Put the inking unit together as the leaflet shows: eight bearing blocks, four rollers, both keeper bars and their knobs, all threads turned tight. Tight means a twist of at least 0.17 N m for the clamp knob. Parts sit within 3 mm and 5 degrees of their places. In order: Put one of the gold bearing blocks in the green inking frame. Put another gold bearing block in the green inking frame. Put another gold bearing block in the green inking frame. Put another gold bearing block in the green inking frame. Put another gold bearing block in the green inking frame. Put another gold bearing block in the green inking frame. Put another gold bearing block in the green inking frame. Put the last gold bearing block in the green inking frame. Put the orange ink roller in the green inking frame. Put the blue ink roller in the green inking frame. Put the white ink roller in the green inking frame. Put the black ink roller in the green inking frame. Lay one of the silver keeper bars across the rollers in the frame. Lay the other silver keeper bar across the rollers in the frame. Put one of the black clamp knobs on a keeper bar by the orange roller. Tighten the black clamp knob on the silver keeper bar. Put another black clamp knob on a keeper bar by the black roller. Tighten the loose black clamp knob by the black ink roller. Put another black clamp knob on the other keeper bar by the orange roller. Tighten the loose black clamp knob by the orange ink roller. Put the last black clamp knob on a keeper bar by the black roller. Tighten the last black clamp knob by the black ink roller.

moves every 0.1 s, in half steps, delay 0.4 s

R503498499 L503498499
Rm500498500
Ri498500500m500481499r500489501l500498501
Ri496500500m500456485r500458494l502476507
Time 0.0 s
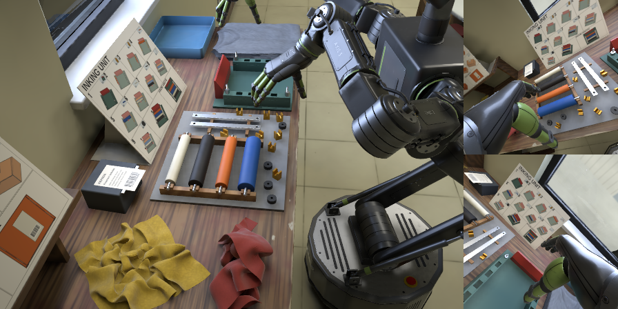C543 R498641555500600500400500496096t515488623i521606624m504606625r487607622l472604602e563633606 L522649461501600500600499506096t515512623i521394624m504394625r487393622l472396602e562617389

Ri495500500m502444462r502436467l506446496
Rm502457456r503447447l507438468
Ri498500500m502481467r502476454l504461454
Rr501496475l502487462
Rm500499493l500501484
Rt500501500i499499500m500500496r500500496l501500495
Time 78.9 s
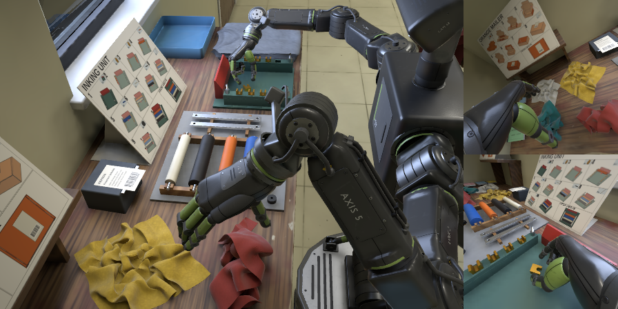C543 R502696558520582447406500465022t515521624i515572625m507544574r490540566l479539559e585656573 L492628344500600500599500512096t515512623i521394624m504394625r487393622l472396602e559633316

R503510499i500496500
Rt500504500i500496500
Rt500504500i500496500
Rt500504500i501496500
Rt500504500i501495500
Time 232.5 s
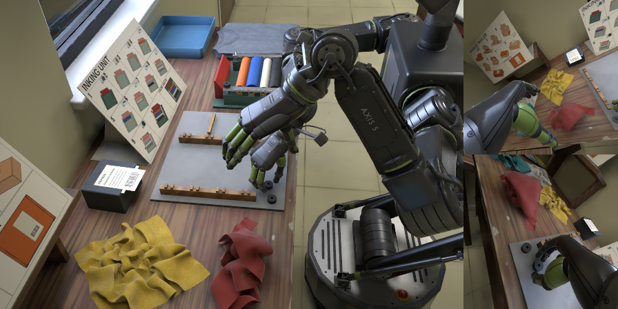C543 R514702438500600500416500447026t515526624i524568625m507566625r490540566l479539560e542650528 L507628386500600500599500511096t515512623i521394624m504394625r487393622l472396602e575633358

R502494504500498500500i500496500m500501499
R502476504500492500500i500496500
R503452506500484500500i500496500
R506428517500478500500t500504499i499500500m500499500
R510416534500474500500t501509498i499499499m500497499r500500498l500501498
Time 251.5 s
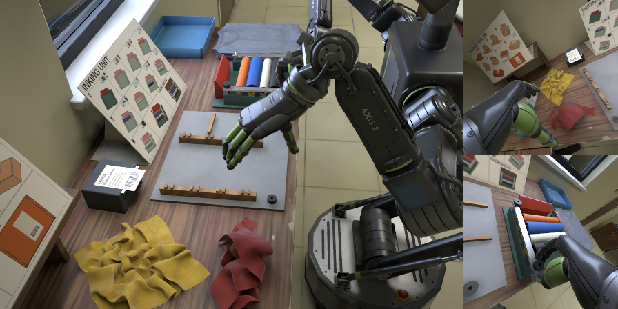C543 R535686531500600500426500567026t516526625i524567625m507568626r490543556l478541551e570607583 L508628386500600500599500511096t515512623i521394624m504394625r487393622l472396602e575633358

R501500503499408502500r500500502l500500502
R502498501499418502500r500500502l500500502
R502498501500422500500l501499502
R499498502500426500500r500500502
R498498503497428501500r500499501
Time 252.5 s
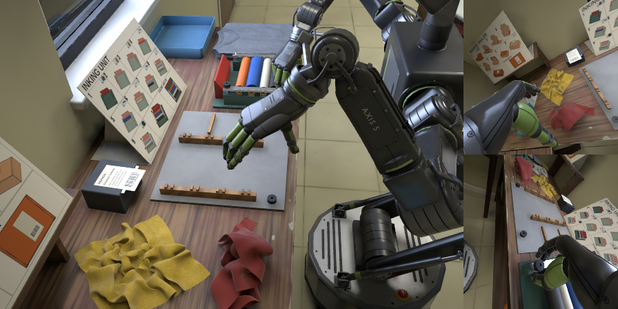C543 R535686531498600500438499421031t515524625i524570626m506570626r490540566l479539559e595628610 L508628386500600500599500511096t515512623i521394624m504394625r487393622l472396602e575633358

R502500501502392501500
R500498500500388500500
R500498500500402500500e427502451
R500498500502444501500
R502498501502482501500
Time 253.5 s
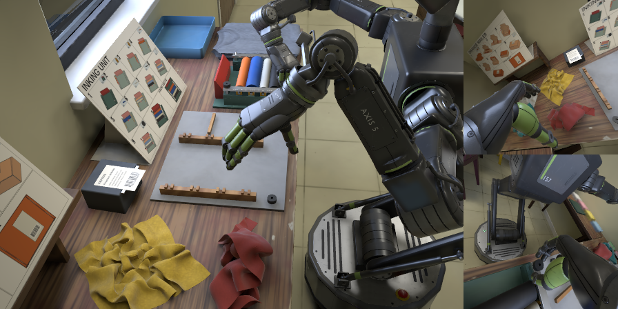C543 R535686531498600499561500421031t515524625i524570626m506570626r490540566l479539559e571641600 L507628386500600500599500511096t515512623i521394624m504394625r487393622l472396602e575633358

R502500501500506500500t500506500i500493500
R502500501500514500500t500506500i500493500m500494500
R502500501500538500500t500501500i500493500m500494500
R502498501500566500500t501504499i499497499m500498499e548492533
R503498502499586502500t502511497i498495498m499495498r500501498l500500498
R502500504499596502500t503518494i498493497m499493496r500500497
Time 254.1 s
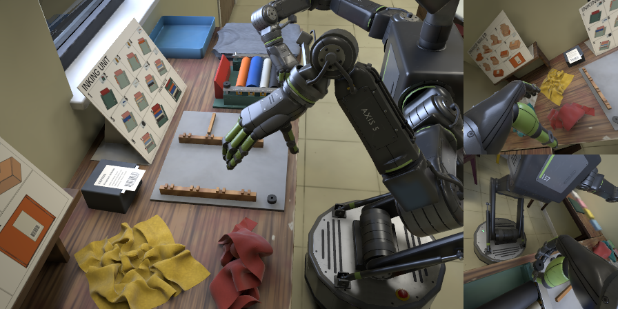C543 R535686531499600500558500419021t515528625i524565626m506565626r490540566l479539559e572641600 L507628386500600500599500511096t515512623i521394624m504394625r487393622l472396602e575633358

R501498503497598501500t503519494i498492497m499492496l501500497
R502498501497594501500i498490497m500490496r500500497e559482525
R500498500497588501500r500500497l501501497
R500498500497584501500
R502498501500582500500r500500497l500500498
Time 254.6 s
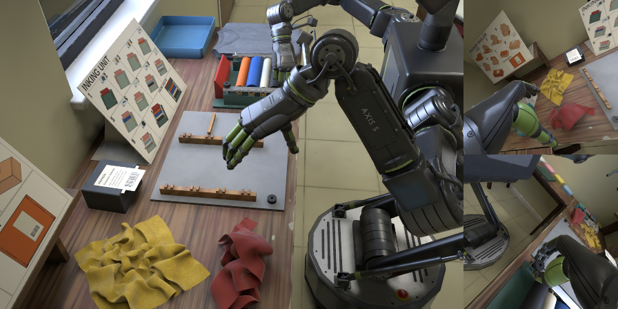C543 R535686531499600501492501400017t514531624i524562626m506563626r490540564l479539558e588639610 L508628386500600500599500511096t515512623i521394624m504394625r487393622l472396602e575633358

R502498501500580500500l500500498
R502498501500580500500
R502498501498586499500r500501498l500501498
R502498501498592499500
R500498500500596500500
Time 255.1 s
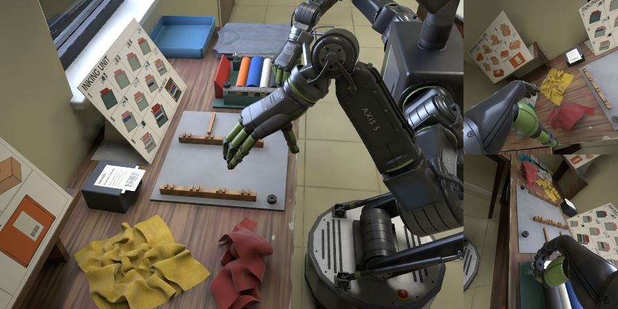C543 R535686531499600500428499430017t514531624i524562626m506563626r490540560l479540554e594636612 L508628386500600500599500511096t515512623i521394624m504394625r487393622l472396602e575633358

R500498500500598500500r499501498l500501499
R501498503500600500500e408464419
R501498503500600500500e419456412
R502498501501600498500r500502499e439430402
R502498501499600497500e460416398
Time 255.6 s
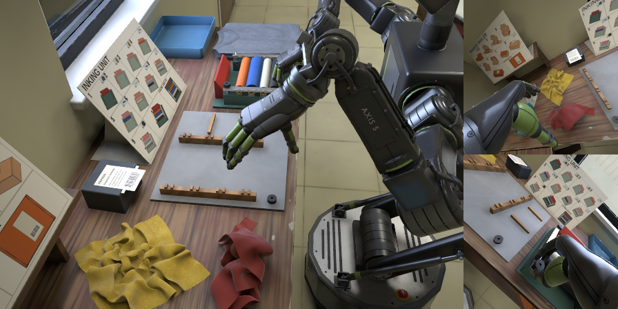C543 R535686531499600499400499504017t514531624i524562626m506563626r490541558l479540552e581630604 L508628386500600500599500511096t515512623i521394624m504394625r487393622l472396602e575633358

R502498504499600497500e475424407
R502498504501598498500e484438417
R503496502500566500500e494460443
R503496502500528500500
hold
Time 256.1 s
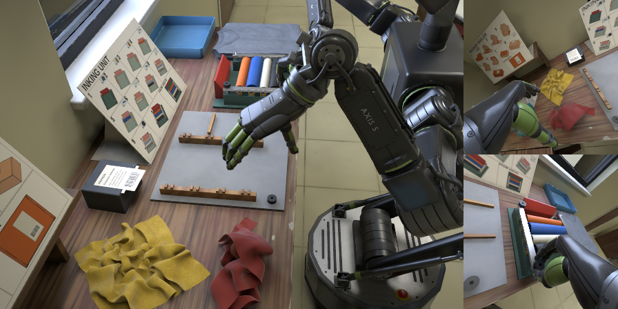C543 R535686531499600499450500587016t514531624i524562626m506563626r490543556l478541551e562611577 L507628386500600500599500511096t515512623i521394624m504394625r487393622l472396602e575633358

hold
R502498501500494500500t502515496i499492497m500493497
R502496501500484500500t501506499i499496499m500497499
R502496501500454500500t500499500i500501500m500501500
R502498501500424500500t500497500i500503500m500503500
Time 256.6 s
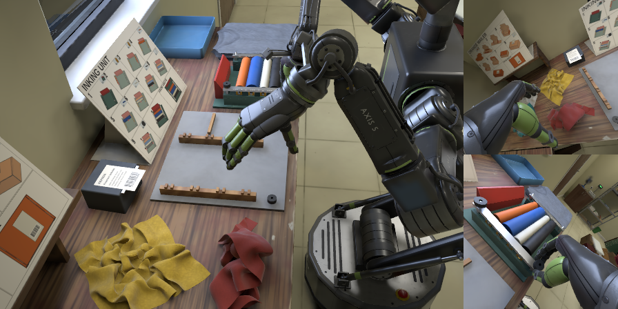C543 R535686531499600499488500599017t515530624i524562626m506563626r490543556l478541551e562606570 L507628386500600500599500511096t515512623i521394624m504394625r487393622l472396602e575633358

R502498501500404500500t499496500i500505500m500505500e539500560
R503498502500394500500t499494500i500508500m500507500r500498504l500500502
R503498502501390503500t500496500i500506500m500505500r500499503l500499503e564522590
R503498502499390502500r500498507l500498506
R503498502500394500500r500500504e583546596
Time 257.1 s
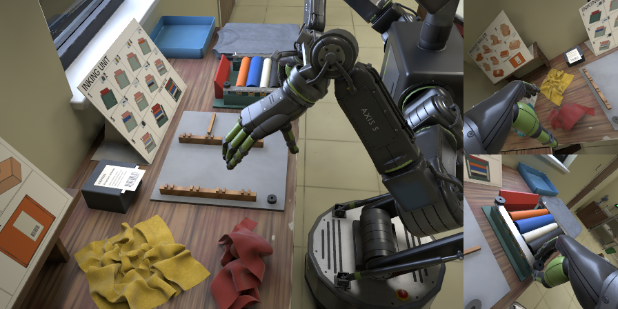C543 R535686531500600500449500586021t515528625i524564626m506565626r490543556l478541551e567606578 L507628386500600500599500511096t515512623i521394624m504394625r487393622l472396602e575633358

R503500502500398500500i500499500r500500504l500500503
R502498501499408502500m500499500r500500502l501500502
R501500503499418502500r500500502e560538544
R501500503500422500500
R499498502500426500500r500500502l500500501
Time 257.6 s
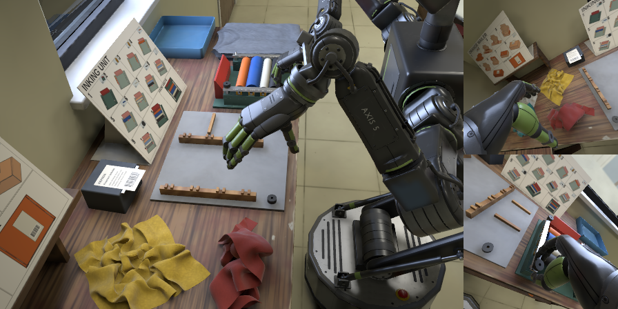C543 R535686531500600500401500513032t515523625i524571626m506571626r490541562l478539556e582613598 L508628386500600500599500511096t515512623i521394624m504394625r487393622l472396602e575633358

R499498502499428502500r500499501l500500501e511538518
R499498502499428502500r500499501e497554517
R498498503500424500500r500499501e481562510
R500500504500418500500e467566502
R501500503500412500500e454556492
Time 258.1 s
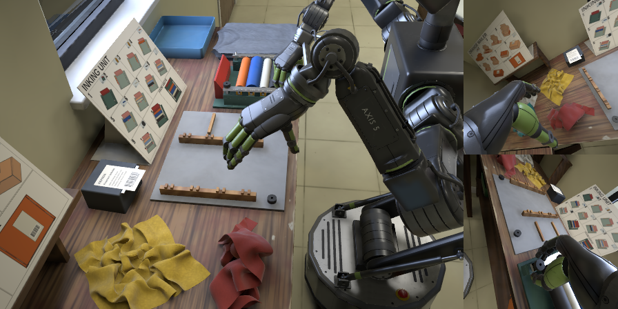C543 R535686531499600501420500440031t515523625i524570626m506570626r490541565l479539559e595623609 L508628386500600500599500511096t515512623i521394624m504394625r487393622l472396602e575633358

R501500503502402501500
R500500500502394501500
R500498500500390500500
R500498500500402500500e427504451
R502498501502442501500
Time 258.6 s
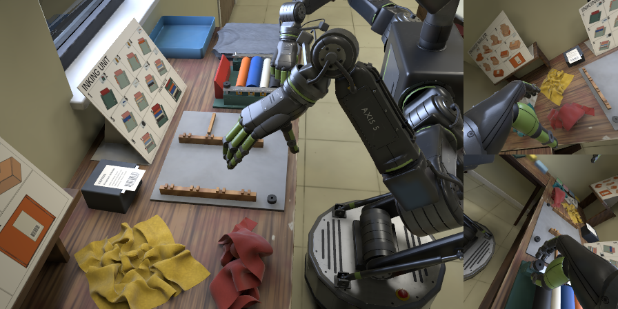C543 R535686532499600500480500402031t515523625i524570626m506570626r490540566l479539559e589638610 L508628386500600500599500511096t515512623i521394624m504394625r487393622l472396602e575633358

hold
hold
hold
hold
R500500500500502500500t500503500i500496500m500497500
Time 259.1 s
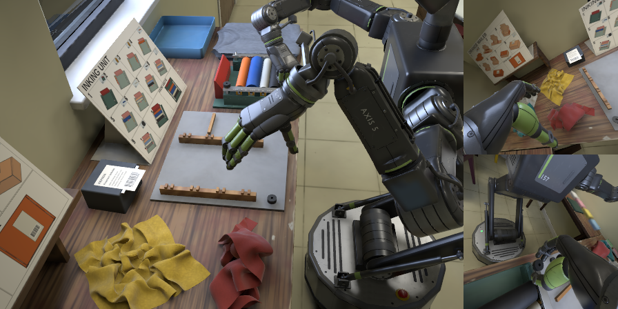C543 R535686531498600499561500421031t515523625i524570626m506570626r490540566l479539559e571641600 L507628386500600500599500511096t515512623i521394624m504394625r487393622l472396602e575633358

R500500500500504500500t500506500i500493500m500494500
R502500501500506500500
R503498502500514500500t500505500i500493500m500494500
R503498502500540500500t500505500m500494500
R502498501500566500500t500501499i500497499m500499499
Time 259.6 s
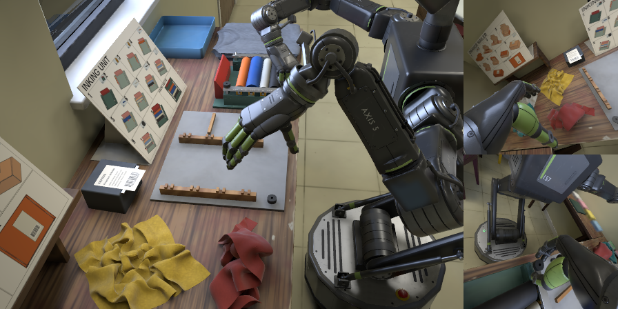C543 R535686531498600500560501420028t515524625i524568626m506568626r490540566l479539559e571640600 L507628386500600500599500511096t515512623i521394624m504394625r487393622l472396602e575633358

R501498503497584501500t501507498i499496498m500497498r500500499e563490539
R502500504497594501500t502514495i498493497m499494496r500500497l500500497
R503498502497598501500t503518495i498491497m499491497l501500497
R502498501499596502500i498490497m499491496r500500497
R502496501499588502500r500500497l501501498
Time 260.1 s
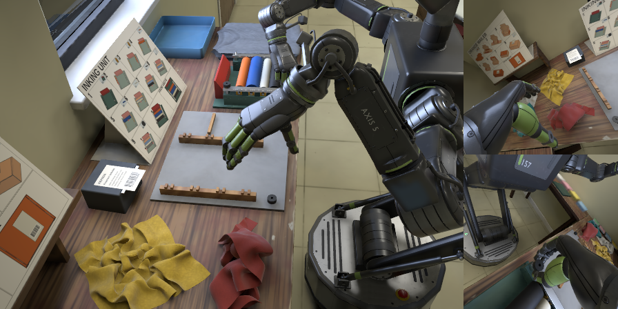C543 R535686531499600501527501404019t514528625i525562626m507563626r490540566l479539559e577641604 L507628386500600500599500511096t515512623i521394624m504394625r487393622l472396602e575633358

R503496499497582501500r500500497l501501498e528480507
R503498499497580501500t502515495m500492497r500500497l500500498
R502498501500580500500r500500497l500500498
R502498501500582500500
R500498500500586500500r500501497l500501498
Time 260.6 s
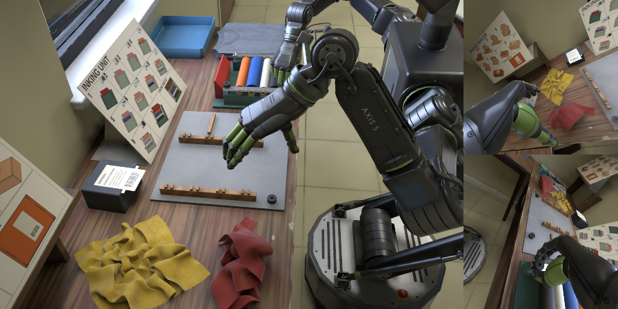C543 R535686531499600500445500416016t515531624i524562626m506563625r490540562l479540556e593638612 L508628386500600500599500511096t515512623i521394624m504394625r487393622l472396602e575633358

R500498500500592500500
R500496500500596500500
R500498500500598500500r499501499l500501499
R500498500500600500500e406464418
R502496501500600500500e419456412
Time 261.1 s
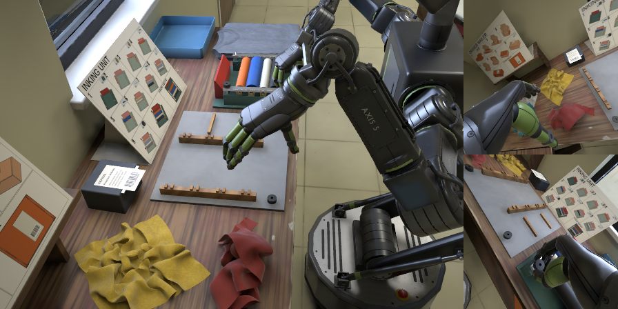C543 R535686531499600500403499477016t514531624i524562626m506563625r490540558l479541553e590633609 L508628386500600500599500511096t515512623i521394624m504394625r487393622l472396602e575633358

R502498501501600498500t504516495r500502499l500500499e440430405
R502498501501600498500e459416400
R502496501501600498500e474420402
R502496501501598498500e484436412
R502496501501568498500e492460442
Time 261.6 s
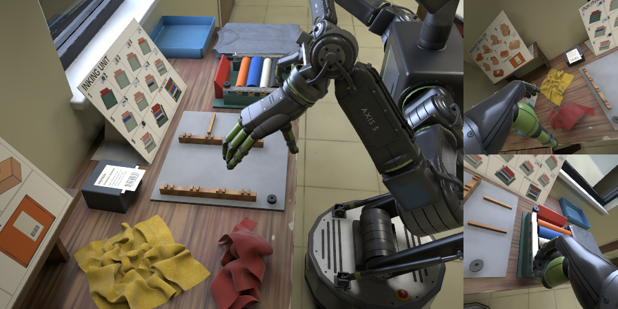C543 R535687531499600498422500563016t514530624i524561626m506563625r490541557l478542551e568624592 L507628386500600500599500511096t515512623i521394624m504394625r487393622l472396602e575633358

R502496501501528498500
hold
hold
hold
hold
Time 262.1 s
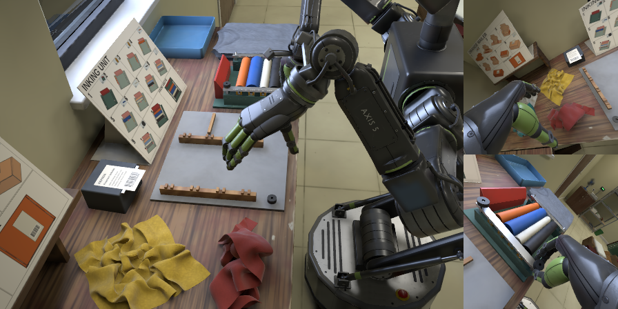C543 R535686531498600500487500599016t515530624i524561626m506562625r490543556l478542551e562607570 L507628386500600500599500511096t515512623i521394624m504394625r487393622l472396602e575633358

hold
R502494501
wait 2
R502496501500496500500t502514496i498491497m500493497
R500496500500488500500t501506499i499496499m500497499
R500494500500456500500t500499500i500501500m500501500
R502496501499424502500t500497500i500503500m500503500e528492539
R502496501499402502500t500495500i500505500m500505500
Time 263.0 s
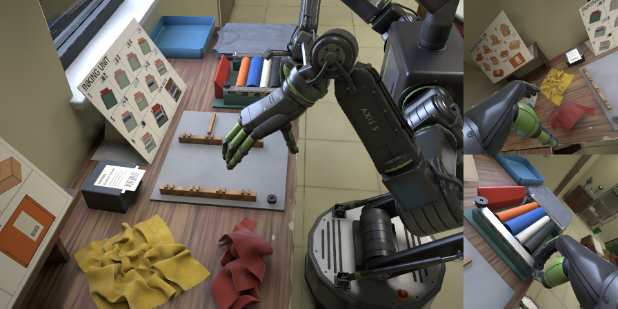C543 R535686531499600500487500599016t515530624i524562626m506562625r490543556l478542551e561606570 L507628386500600500599500511096t515512623i521394624m504394625r487393622l472396602e575633358

R503498502500394500500t500493500i500508500m500507500r500498503l500499503
R503500502500390500500t500495500i500506500r500497504e565524591
R503500502502390501500t500498500m500503500r500498506l501498506
R505498503502394501500l501499504
R503498502500400500500t500501500m501499500r500500502e583552585
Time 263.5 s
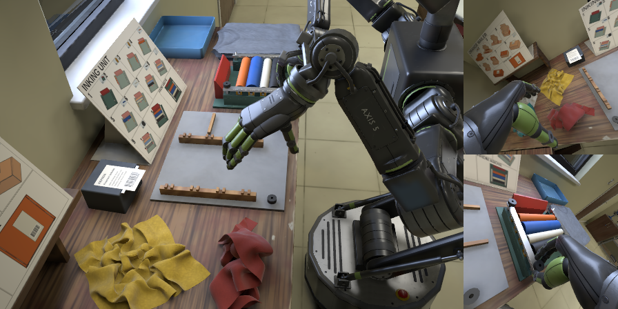C543 R535686531499600499441500581022t515527624i524564626m506565626r490543556l478542551e567606577 L508628386500600500599500511096t515512623i521394624m504394625r487393622l472396602e575633358

R503500502499408502500r500500502l500500502
R502500501500418500500r500500502
R501502503498422499500l500500502e543528530
R501500503498426499500r500500502
R499498502499428502500r500500502e512540519
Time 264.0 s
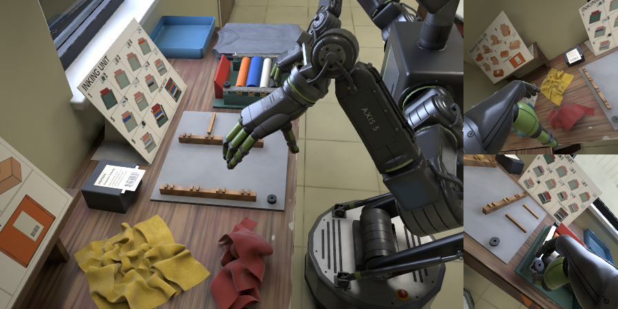C543 R535686531499600501401499486032t515523624i524570626m506570626r490541562l479540557e589618605 L508628386500600500599500511096t515512623i521394624m504394625r487393622l472396602e575633358

R499498502500428500500l501500501e494556515
R500498504500424500500e482562511
R501498503500418500500e467562502
R501500503500412500500e452556491
R501502503500402500500
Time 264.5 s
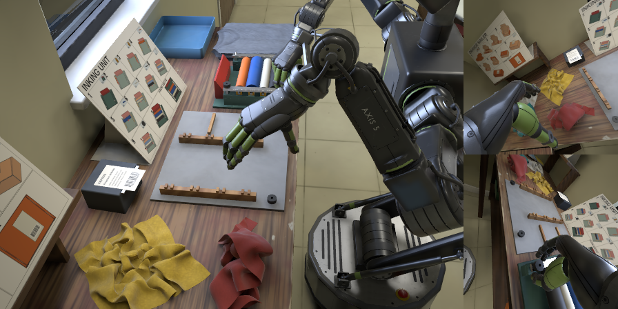C543 R535686531498600500433499425031t515524624i524570626m507570626r490540565l478540559e595628610 L508628386500600500599500511096t515512623i521394624m504394625r487393622l472396602e575633358

R499500502502394501500
R500498500502390501500
R500498500500402500500e427504451
R502498501500442500500
hold
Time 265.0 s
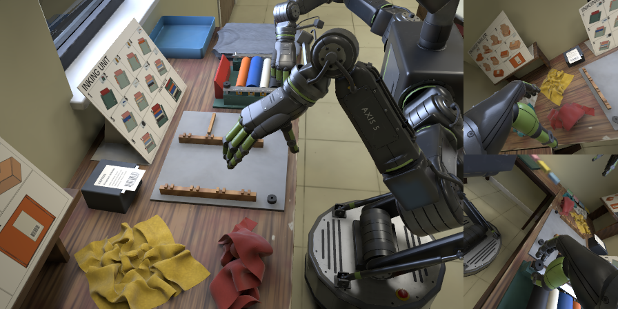C543 R535686532499600500509500400031t515524624i524570626m507570626r490541566l479539559e581640606 L508628386500600500599500511096t515512623i521394624m504394625r487393622l472396602e575633358

R503500502
hold
hold
hold
R501500503
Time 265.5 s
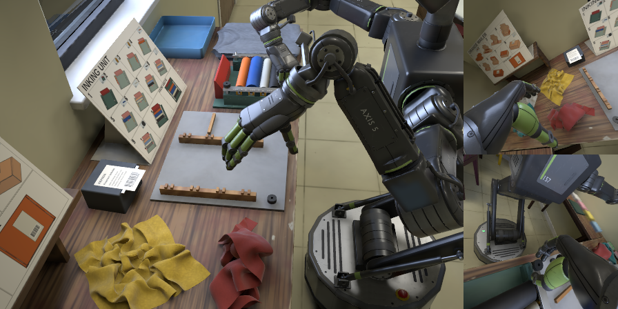C543 R535686531499600499561500421031t515524624i524570626m507570626r490541566l479539559e571641600 L507628386500600500599500511096t515512623i521394624m504394625r487393622l472396602e575633358

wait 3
R502500501500502500500t500505500i500494500m500494500
R502500501500504500500
R503498502500506500500i500493499m500494499
R503498502500514500500t500504500i500493499m500494499
R502498501500538500500t500504500m500499499
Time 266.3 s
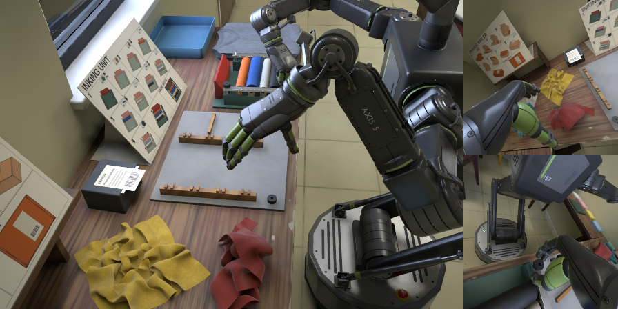C543 R535686531499600499560500420031t515524624i524570626m507570626r490541566l479539559e571641600 L507628386500600500599500511096t515512623i521394624m504394625r487393622l472396602e575633358

R502498501500566500500t500499500i499500500e548492533
R502498504499586502500t501506498i499498499m499497498r500500499l500500499
R503498502499594502500t502512496i498495498m499493498r500500497l500500497
R502496501497596501500t502516495i498492497m499491497
R500496500497594501500r500500497e558482524
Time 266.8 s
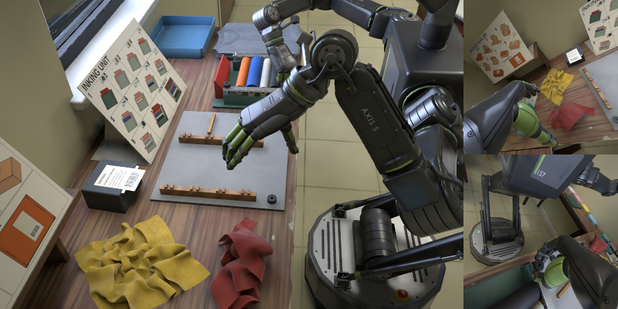C543 R535686531499600500542500409019t514528625i525563626m507564625r490541566l479539559e577640604 L507628386500600500599500511096t515512623i521394624m504394625r487393622l472396602e575633358

R500496500497588501500i499492498r500500497l501501498
R500496500497584501500t501514496l501501498
R500496500497582501500r500500497l501501498
R500498500500580500500r500500497l500500498
R500498500500580500500
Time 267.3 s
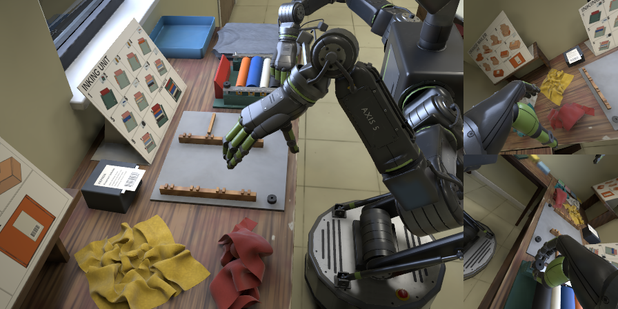C543 R535687531499600500466500406017t515531624i523563625m506563625r490540563l479540557e591638611 L508628386500600500599500511096t515512623i521394624m504394625r487393622l472396602e575633358

R500496500500586500500r500501497l500500498
R500496500498592499500
R500498500497596501500
R500498500499598502500m500492497r499501499l500501499
R499496502500600500500e408462419
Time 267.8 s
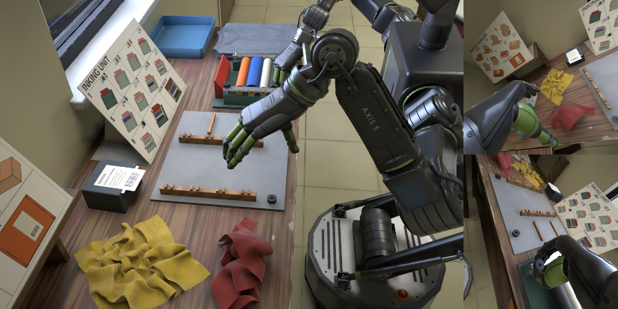C543 R535687531499600500411499454016t515530624i524562625m506563625r490540559l479540554e592634611 L508628386500600500599500511096t515512623i521394624m504394625r487393622l472396602e575633358

R499496502499600497500e419454412
R500498500499600497500r500501499e440430405
R502498501501600498500e459416400
R501496503501602498500e474422404
R501496503499598497500e486436416
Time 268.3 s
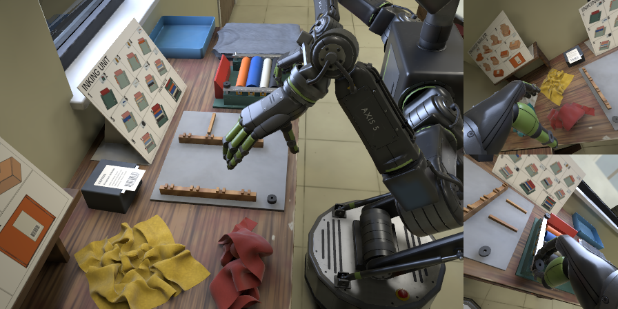C543 R535686531499600499412499548017t514530624i524562625m506562625r490542557l478541552e568624592 L508628386500600500599500511096t515512623i521394624m504394625r487393622l472396602e575633358

R501496503498568499500e495458444
R502496501500528500500
R503498502500506500500
hold
R502496501t502513496i499494498m500493497
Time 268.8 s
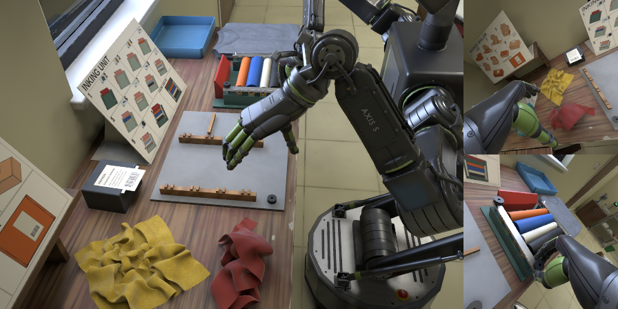C543 R535686531499600500481500598016t514530624i524562625m506563625r490542556l478542551e562607570 L507628386500600500599500512096t515512623i521394624m504394625r487393622l472396602e575633358

R502496501498498499500t500505499i499498499m500497499
R502496501500492500500t500499500i500501500m500501500
R502496501500462500500t500497500i500503500m500503500
R502498501500428500500t500496500i500505500m500505500
R502498501500406500500t500494500i500507500m500507500r500500503l500499502
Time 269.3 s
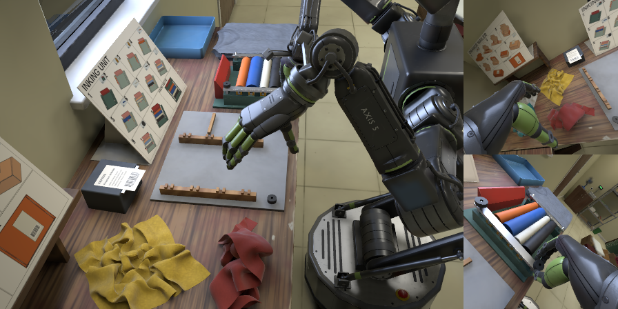C543 R535686531499600500487500599017t514530624i524562625m506562625r490542556l478542551e561606569 L507628386500600500599500511096t515512623i521394624m504394625r487393622l472396602e575633358

R503500502500396500500t501496500r500499504l501497503e548506572
R503500502500392500500i500503500m500503500r500498507l501498505
R503498502500390500500l500499503e576532597
R503498502499392502500m500499500r500500504l500500503
R503498502499398502500r500500502
